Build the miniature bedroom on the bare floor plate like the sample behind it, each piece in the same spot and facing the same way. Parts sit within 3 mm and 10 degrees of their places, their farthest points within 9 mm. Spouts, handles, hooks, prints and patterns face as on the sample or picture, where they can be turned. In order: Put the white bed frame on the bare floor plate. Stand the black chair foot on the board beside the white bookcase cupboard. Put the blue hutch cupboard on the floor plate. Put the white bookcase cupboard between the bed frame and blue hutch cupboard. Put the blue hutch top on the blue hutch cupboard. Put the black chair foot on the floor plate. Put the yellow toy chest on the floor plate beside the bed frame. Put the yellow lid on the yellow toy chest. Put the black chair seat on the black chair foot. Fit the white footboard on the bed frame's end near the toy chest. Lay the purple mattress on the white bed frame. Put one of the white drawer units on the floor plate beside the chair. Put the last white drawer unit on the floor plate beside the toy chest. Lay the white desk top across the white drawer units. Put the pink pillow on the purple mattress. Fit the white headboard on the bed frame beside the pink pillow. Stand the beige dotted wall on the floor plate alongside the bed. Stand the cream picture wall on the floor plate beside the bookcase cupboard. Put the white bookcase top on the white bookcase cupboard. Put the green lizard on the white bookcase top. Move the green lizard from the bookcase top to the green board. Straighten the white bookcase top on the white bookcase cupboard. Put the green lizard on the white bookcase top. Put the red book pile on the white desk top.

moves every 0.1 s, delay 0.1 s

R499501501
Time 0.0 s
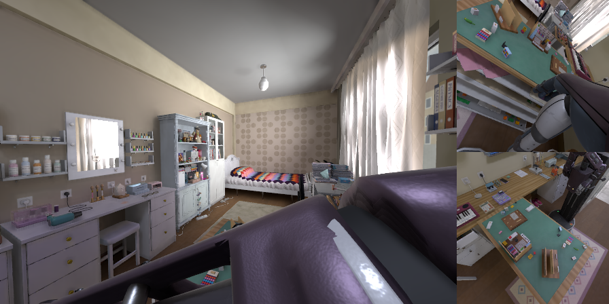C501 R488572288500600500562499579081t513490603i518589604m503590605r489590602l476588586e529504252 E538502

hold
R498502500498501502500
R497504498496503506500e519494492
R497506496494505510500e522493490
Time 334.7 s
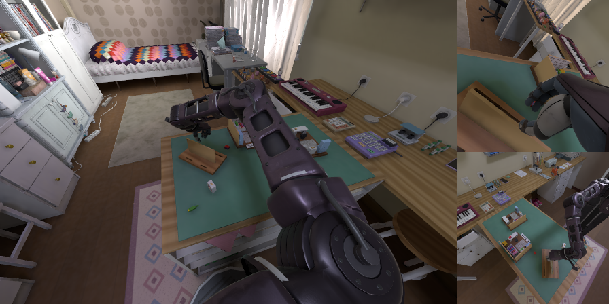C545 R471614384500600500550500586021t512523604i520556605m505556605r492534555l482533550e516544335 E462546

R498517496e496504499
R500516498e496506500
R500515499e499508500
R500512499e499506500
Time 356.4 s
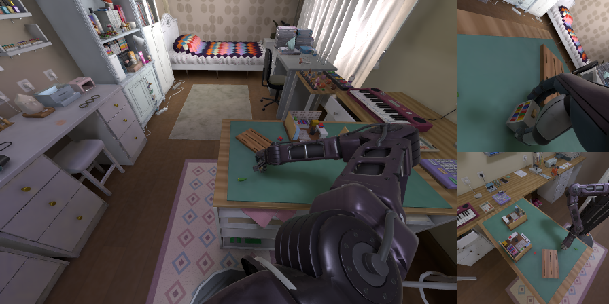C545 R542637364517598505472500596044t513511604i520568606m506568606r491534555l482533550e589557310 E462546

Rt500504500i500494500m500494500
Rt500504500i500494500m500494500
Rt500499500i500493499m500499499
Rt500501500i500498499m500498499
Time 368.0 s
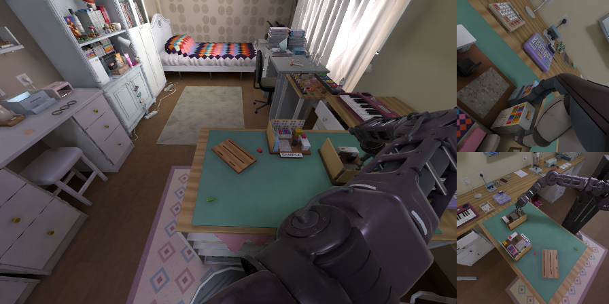C545 R644620347497599486599501490050t512508604i521569605m506572605r491535550l481534546e595543301 E462546

R499491500r500500502l500500501
R499497500l500500501
hold
Rr500500502l501500501
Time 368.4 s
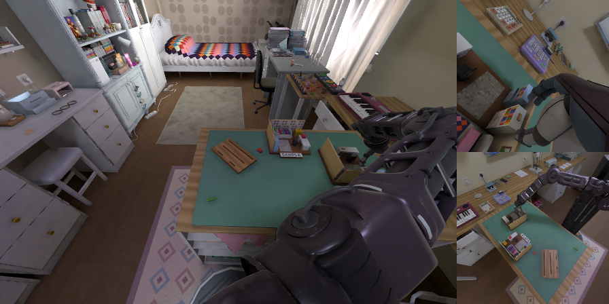C545 R644616347497599485599501490046t512510604i520569605m505569605r491534554l481534548e596541300 E462546

R499499499
R499491499
R498484500l500500501
R498488499
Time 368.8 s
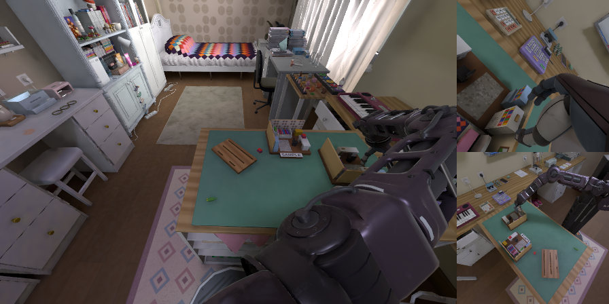C545 R644613347497599486599501490046t512510604i520569605m505569605r491534555l482534549e596540299 E462546

Rl500499501
R499500500
hold
B500500501
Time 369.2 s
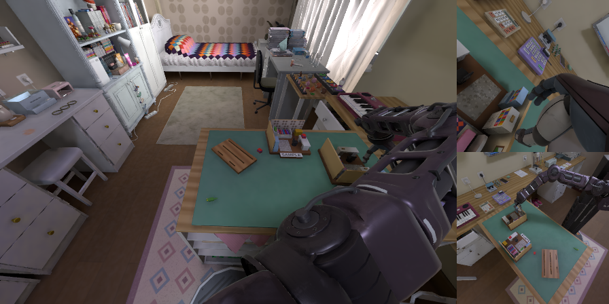C545 R644611347497599486599501490046t512510604i520569605m505569605r491534555l482533550e596538298 E462546

B502502509
B506505525
R497500500 B510509542
B513512556
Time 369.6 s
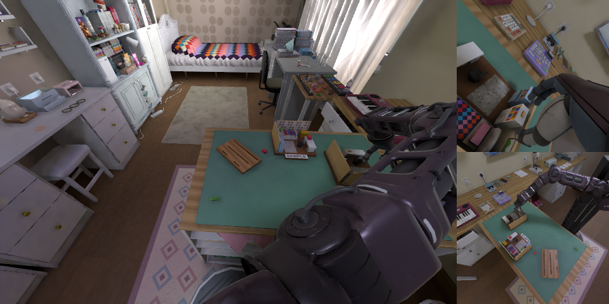C545 R643611347497599486599502490046t512510604i520569605m505569605r491534555l482533550e597538297 E462546

B514514563
B515515567
B514514565
B513512558
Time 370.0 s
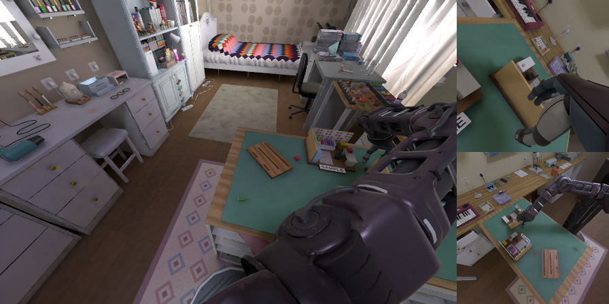C545 R644611347497599485599501490046t512510604i520569605m505569605r491534555l482533550e599538296 E462546

B510509544
B507506529
B503503513
hold
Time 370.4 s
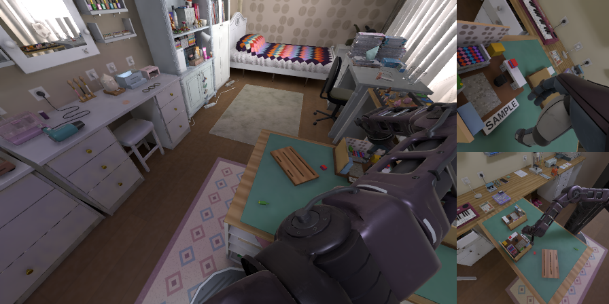C545 R644611347498599485599501490046t512510604i520569605m505569605r491534555l482533550e597538298 E462546

hold
hold
hold
hold
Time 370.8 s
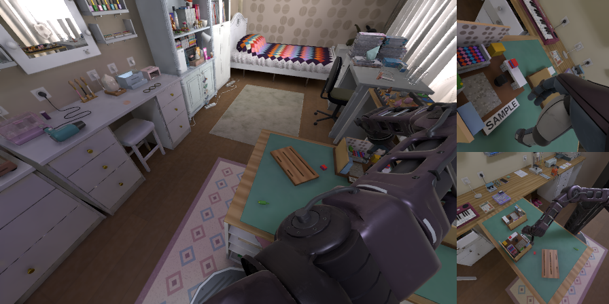C545 R644611347497599486599501490046t512510604i520569605m505569605r491534555l482533550e596538298 E462546

R494501499500495500500t501505500i500495500m500496500
R490502497500489500500
R488502496501486500500t500505500i500495500m500496500
R486502496501484500500t500504500i500495500m500496500
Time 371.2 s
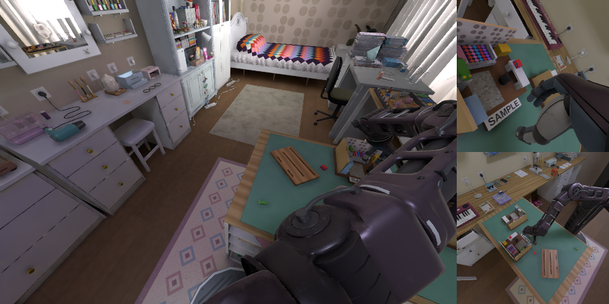C545 R641611346499599485600501500039t513514604i520564605m505565605r491534555l482533550e597536296 E462546

R484503496500482500500t500504500m500496500
R483503496500481500500m500496500
R484503496501481500500t500508499i499496500m500497500r500500499l501500499
R484503496501481500500t500501500i499500500r500499500l501500500
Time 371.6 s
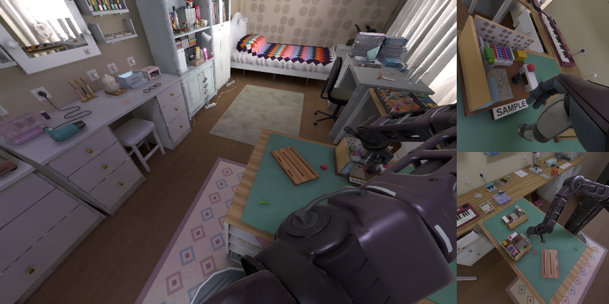C545 R635612345503599486596501527030t513518604i520560605m505561605r491534555l482533550e598530291 E462546

R483503496501481501500t500508498i499496499m500496499r500500499l500500499
R483503496500481501500t500497501i500502500m500500501r500500501l500500501
R484503495500481500500m500501501
R484503496501482500500
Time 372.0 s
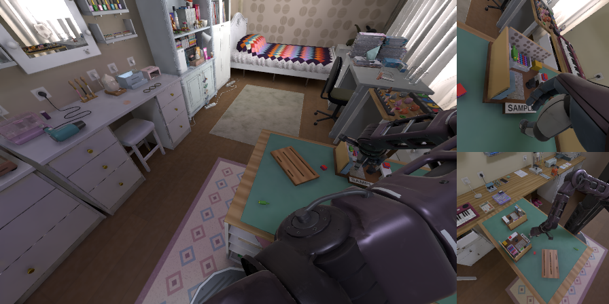C545 R629613343506599488585501553024t513522604i519559605m505559605r491534555l482533550e598525286 E462546

R483503496501482501500t500498500
R483504496500481501500l500500499
R484504496500481500500
R484503496501481500500
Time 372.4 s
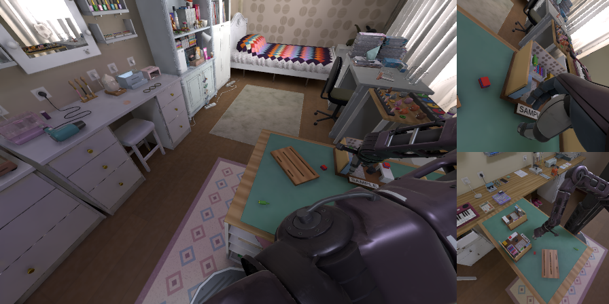C545 R622615342508599491567501574029t513518604i520560605m505560605r491534556l482533550e599523282 E462546

R484503495501481501500
R483504496500481501500
R483504496500481501500
R484504496500481501500
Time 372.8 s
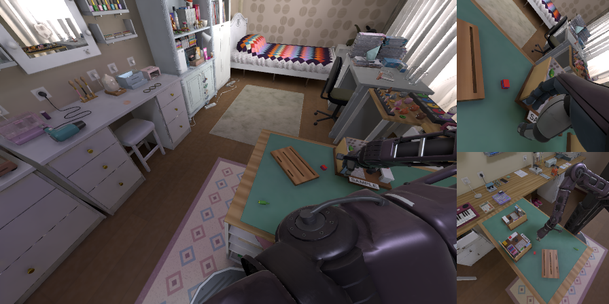C545 R616616340510599495543501590029t513518604i520560605m505560605r491534556l482533550e600523277 E462546

R483503496500481501500
R484503496500481500500
R484503496500481501500
R483504496500481501500
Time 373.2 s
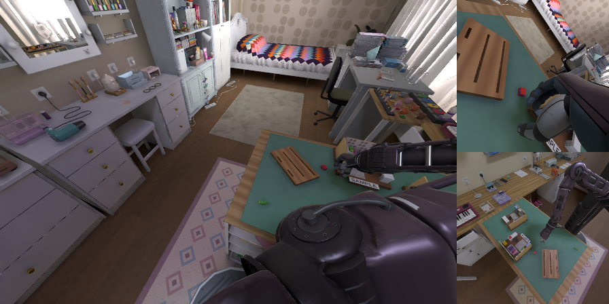C545 R609617339510599498516501599029t513518604i520560605m505560605r491534556l482533550e601523273 E462546

R484504496500481501500
R484503496500481501500
R484503496500482501500
R483503496500481501500
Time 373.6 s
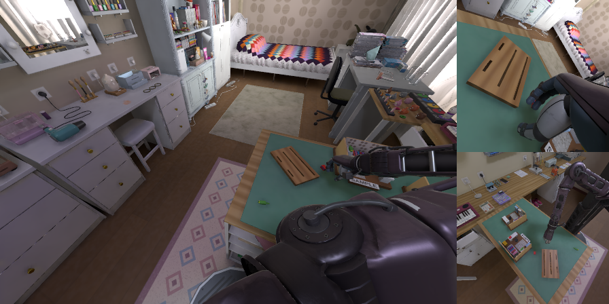C545 R603618337509600500487501599029t513518604i520560605m505560605r491534556l482533550e602524271 E462546

R483504496500481500500
R484504496500481500500
R484503497500481501500
R484503497499481501500
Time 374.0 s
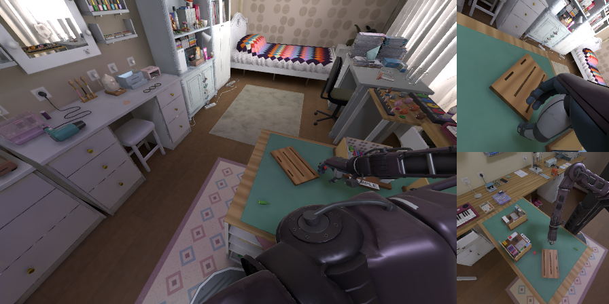C545 R596619336508600503460500592029t513518604i520560605m505560605r491534556l482533550e602524272 E462546

R483504497499481501500
R485504497500482500500
R490502498500489500500
hold
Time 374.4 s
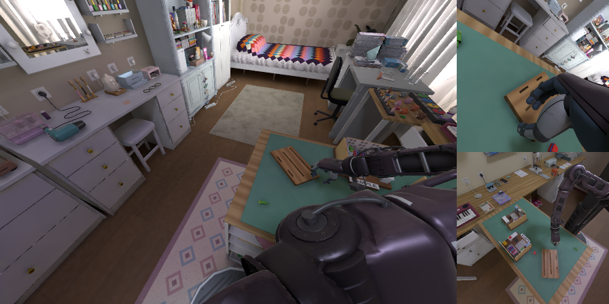C545 R590620334506600505436501577029t513518604i520560605m505560605r491534556l482533550e601524276 E462546

hold
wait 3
R499502500
hold
hold
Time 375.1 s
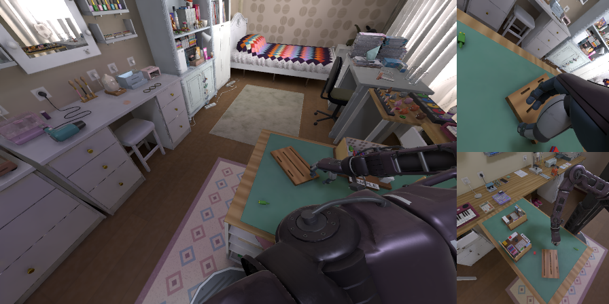C545 R590620334506600504436501577029t513518604i520560605m505560605r491534556l482533550e601525276 E462546

hold
R493501498500492500500
R487502497500484500500
R484504497499481500500
R483504497499481501500
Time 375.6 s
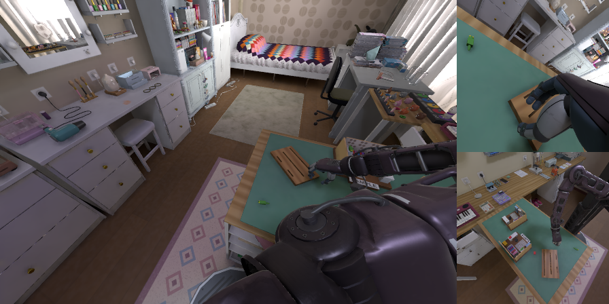C545 R587621334506600505428501569029t513518604i520560605m505560605r491534556l482533550e601525277 E462546

R483503496499481501500
R484503496500481500500
R484504496500481500500
R484504496499480500500
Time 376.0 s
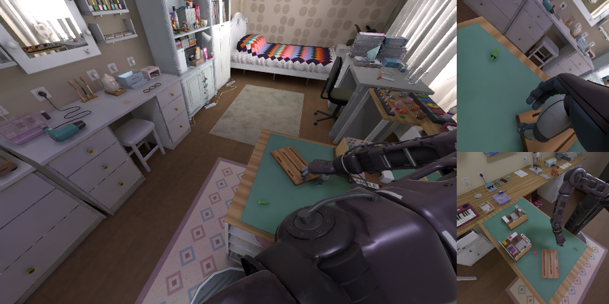C545 R580622332504600505411501546029t513518604i520560605m505560605r491534556l482533550e600525282 E462546

R484503497499480500500
R484503497499481500500
R483503497499481501500
R484503496499482500500
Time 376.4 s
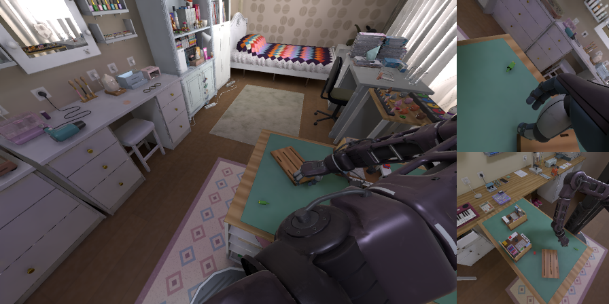C545 R574623330502600505402501518029t513518604i520560605m505560605r491534556l482533550e598526288 E462546

R484504496500481500500
R484504496500481500500e498506509
R484503497499481500500
R484503497499481500500
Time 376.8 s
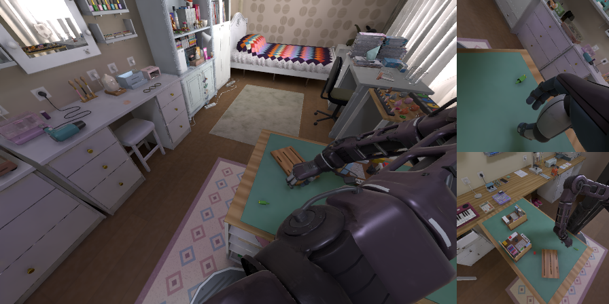C545 R567624329500600505400501490029t513518604i520560605m505560605r491534556l482533550e597529293 E462546

R483504496499481500500
R483503496499481500500
R484503496499481500500
R484503496500481500500
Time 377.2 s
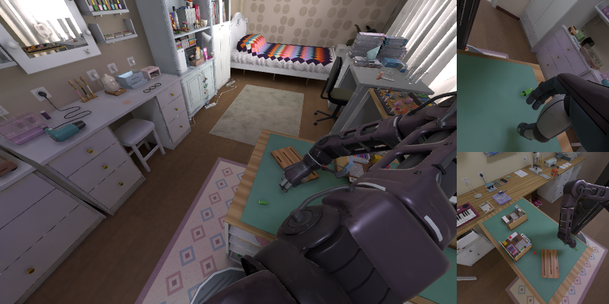C545 R561625327499600503407500462029t513518604i520560605m505560605r491534556l482533550e595531298 E462546

R484504496500482500500
R483503496499481499500
R483503496499481499500
R484504496500481500500
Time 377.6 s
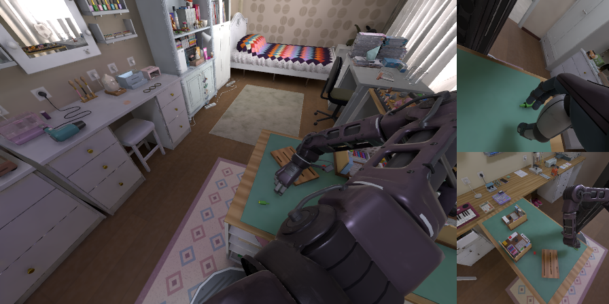C545 R554626326499600502422500438029t513518604i520560605m505560605r491534556l482533550e593535303 E462546

R484504496500481500500
R484504496499481500500
R484505496499481499500
R484506496500481499500
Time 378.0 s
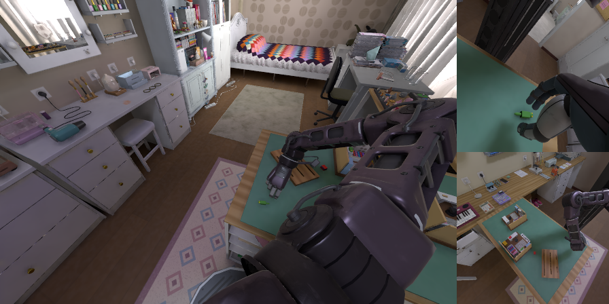C545 R548628324499600501442500418029t513518604i520560605m505560605r491534556l482533550e591542307 E462546

R484506496500482500500
R485507496500482500500
R486509497500483499500
R487512497500484499500
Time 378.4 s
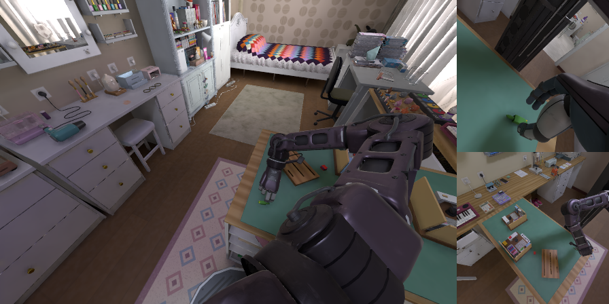C545 R542630323499600500467500406029t513518604i520560605m505560605r491534556l482533550e589552311 E462546

R491515498500488500500
R495516498500492500500
R497511498
hold
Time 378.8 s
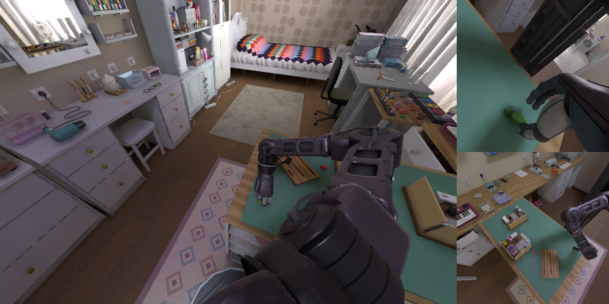C545 R538636322500600500486500401029t513518604i520560605m505560605r491534556l482533550e586563313 E462546

hold
hold
hold
R501508499500499500500
R502514499
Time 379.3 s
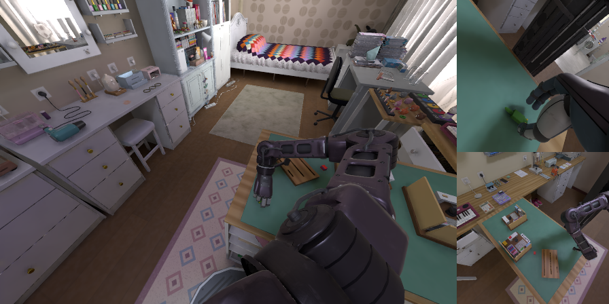C545 R538637322500600500486500401029t513518604i520560605m505560605r491534556l482533550e586563313 E462546

R501516499
R500514499500500499500
R499508499
hold
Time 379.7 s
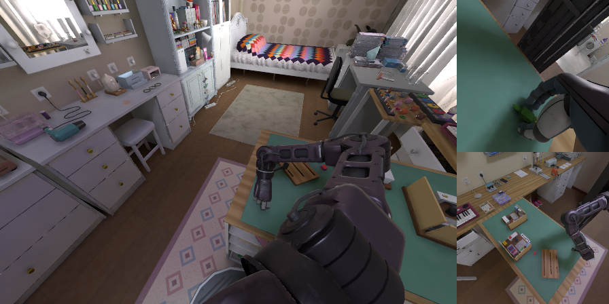C545 R538643322500600500487500401029t513518604i520560605m505560605r491534556l482533550e584566314 E462546

hold
Rt500504500i500496500m500495500
hold
Rt500504500i500496500m500494500
Rt500504500i500496500m500494500
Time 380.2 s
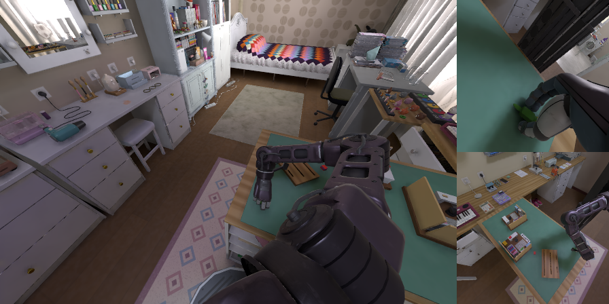C545 R538643322501600500487500401022t513521604i520557605m505556605r491534556l482533550e584567314 E462546

Ri500496500m500495500
Rt500503500i500496500m500494500
Rt500503500i500495500m500494500
Rt500504500i500495500m500494500
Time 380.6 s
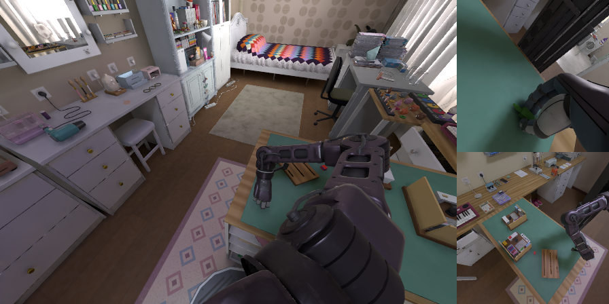C545 R538643322501600500487500401014t513525604i520553605m505549606r491534556l482533550e584567314 E462546

Rt500499500i500495500m500498499
Rm500500499
Rt500506498i500499499m500496498r500500499
Rt501513497i499498499m500494498r500500497l501501498
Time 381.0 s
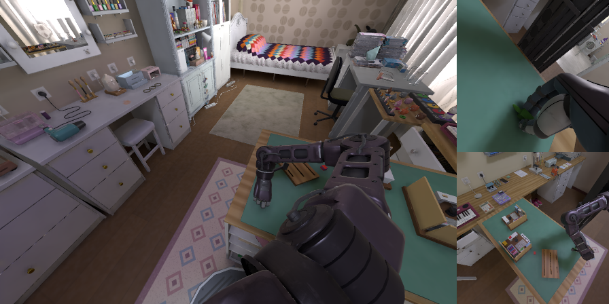C545 R538643322501600500487500401012t513523605i520548606m505547605r491534556l482533550e584567314 E462546

Rt501516495i499496498m499492497
Ri499495498
R499497500t501513496i499494498m499492496r500500498l500500498
R499489500r500500498
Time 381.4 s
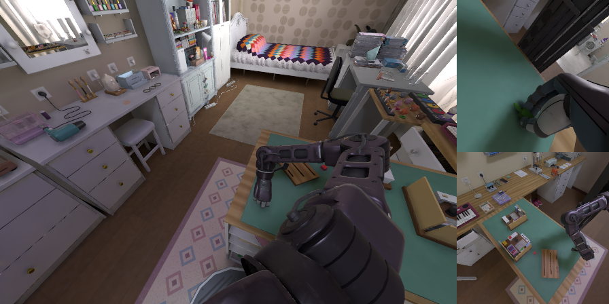C545 R538643322501600500487500401008t513527604i520549605m505547606r491534553l482533548e584567314 E462546

R499483499m500491496r500500498l500500498
R500482499
R500487500r500500498l501501498
R499495500
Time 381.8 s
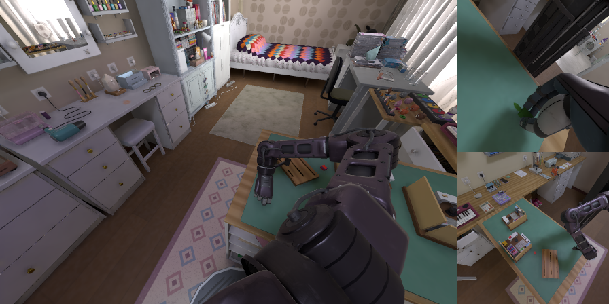C545 R538636322501600500487500401008t513526604i519549605m506546606r491534551l482533546e586563313 E462546

hold
Rt500513496r500501498l500500498
hold
B499500496
B498498484
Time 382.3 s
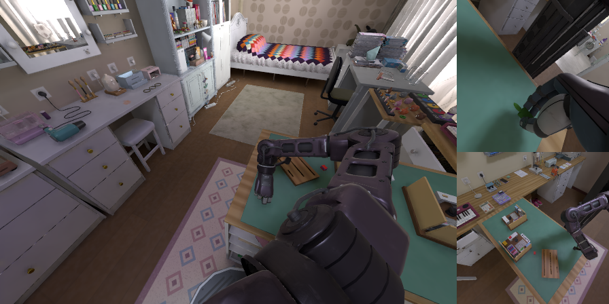C545 R538635322501600500487500401009t513526604i519549605m506546606r492535548l482534543e586562313 E462546

Rr500501499l500501500 B496496467
B494495450
B493495440
R500500498 B492494434
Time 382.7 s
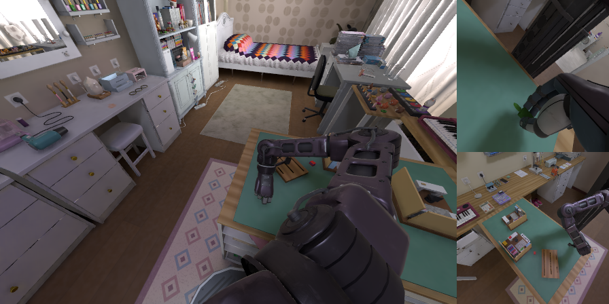C545 R538635322501600500487500401009t513526604i519549605m506546606r492536548l482535543e586562313 E462546

B492494434
B492494437
B494495448
B496496463
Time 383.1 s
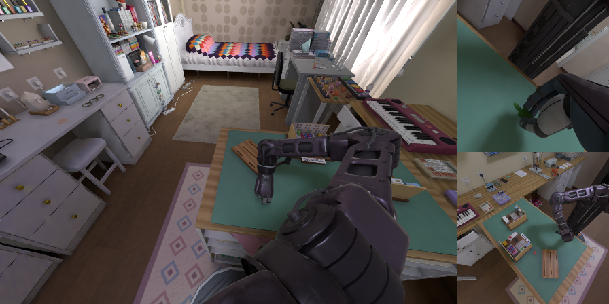C545 R538635322500600500487500401008t513526604i519549605m506546606r492536547l482535543e586562313 E462546

B498498480
B499499490
B499498484
B497496468
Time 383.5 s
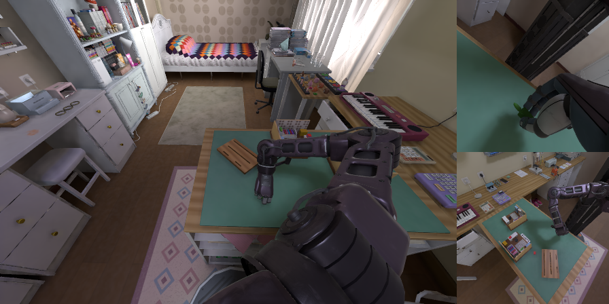C545 R538635322500600500487500401008t513526604i519549605m506546606r492536547l482535543e586562313 E462546

B496493452
B495492440
Rt499513496i500495498m499491495 B494491434
B494491435
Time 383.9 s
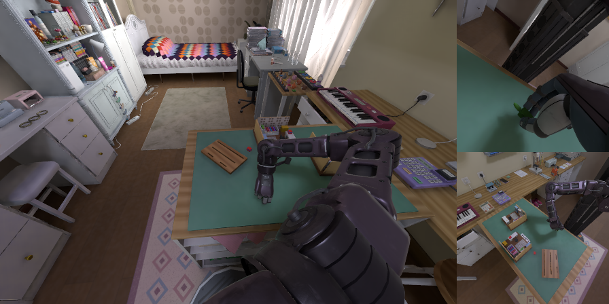C545 R538635322501600500487500401008t513526604i519549605m506546606r492536547l482535543e589562311 E462546

B495492441
B496494451
Rt500513496i499497499 B497496466
B499498483
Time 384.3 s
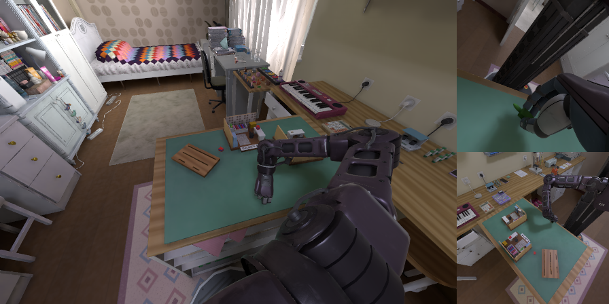C545 R538635322500600500487500401008t513526604i520548605m506546606r492536547l482535543e585562313 E462546

hold
hold
hold
hold
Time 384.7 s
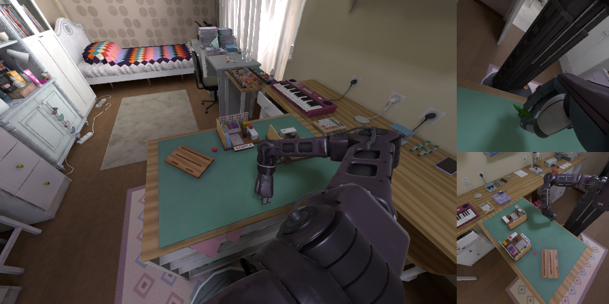C545 R538635322501600500487500401009t513526604i520549605m506546606r492536547l482535543e586562313 E462546

hold
R503499504500505500500
R506497508500510500500
R510496512500514500500
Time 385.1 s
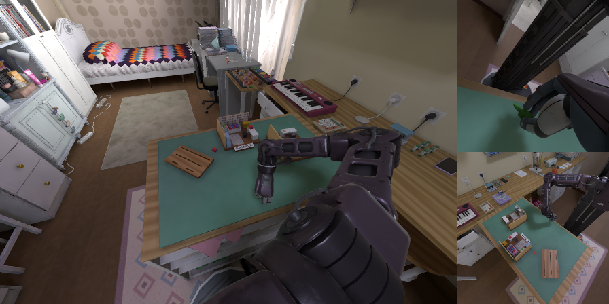C545 R539635322500600500484500401009t513526604i520549605m506546606r492536547l482535543e586561313 E462546

R512495514500516500500
R513494515500518500500
R513494515501519500500
R513494515501519500500
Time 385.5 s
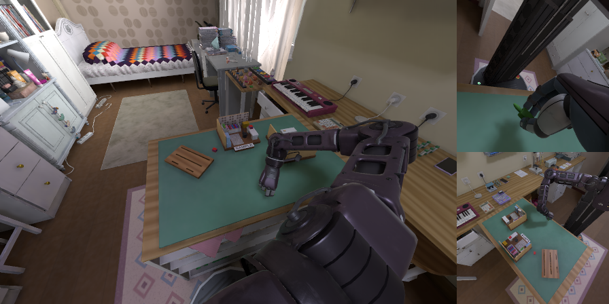C545 R544632328500600500462500408009t513526604i520549605m506546606r492536547l482535543e588555311 E462546

R512494515500519500500
R513494516500519500500
R513494516500519500500
R513494516500518500500t501513496m499490495
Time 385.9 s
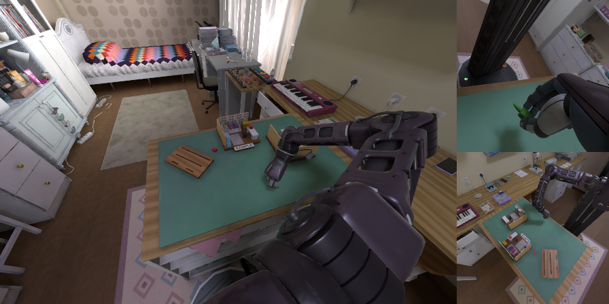C545 R550630335500600500437500422009t513526604i520549605m506546606r492536547l482535543e590549310 E462546

R513495516501518499500
R513494516501519499500
R513494515500519500500
R513494515500519500500
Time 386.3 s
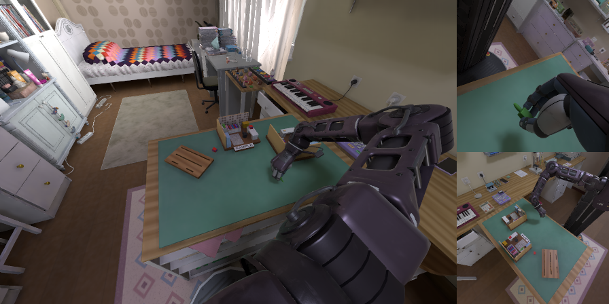C545 R556626343500600500416500446009t513526604i520549605m506546605r492536547l482535543e591544308 E462546

R513494516501519500500
R513494516501519500500
R513494515500518500500
R512494515500518500500
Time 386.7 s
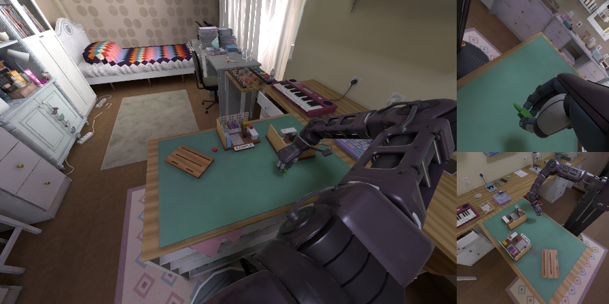C545 R562623350500600500404500471009t513526604i520549605m506546605r492536547l482535543e591541307 E462546

R513494516500519500500
R513494515500519500500
R513494515501519500500
R513494515501519500500
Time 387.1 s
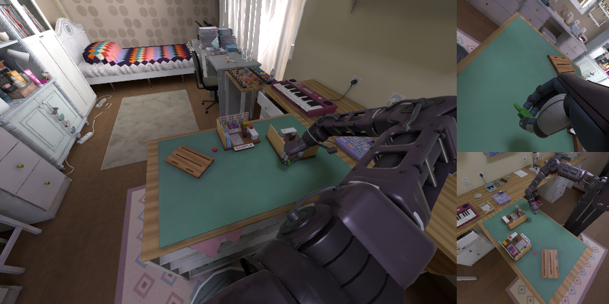C545 R567621356500600500400500495009t513526604i520549605m506546605r492536547l482535543e592540306 E462546

R512494516500518500500
R512494516500518499500
R513494516500519499500
R513494515501519500500
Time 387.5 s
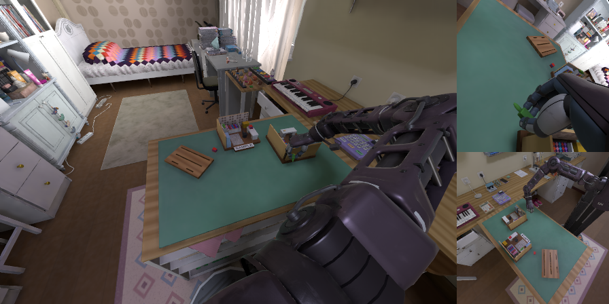C545 R573618363500600500403500523009t513526604i520549605m506546605r492536547l482535543e592538305 E462546

R513494515501519500500
R513494515500519500500
R512494515500519500500
R512494515501518499500
